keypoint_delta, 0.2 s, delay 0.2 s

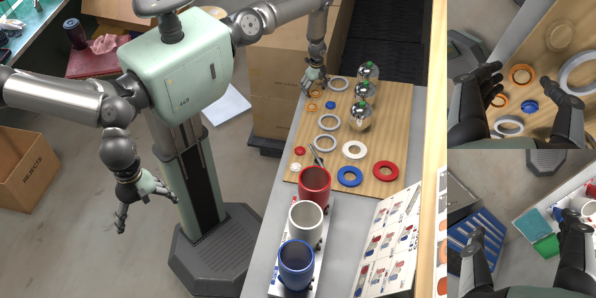R -311 932 602, -1 100 1, 78 0 62, 126, tips 0 -75 145, 23 74 147, 0 74 147, -23 74 147. L 243 1477 1550, -1 100 -1, 95 1 31, 65, tips 0 42 145, 23 -40 147, 0 -40 147, -23 -40 147. Base. Camera 2300, -10 76 64, 99 12 0

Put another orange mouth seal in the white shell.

R499500500 L499511500505499501496500499t500501500i500500500m500500500r500500500 B500500500
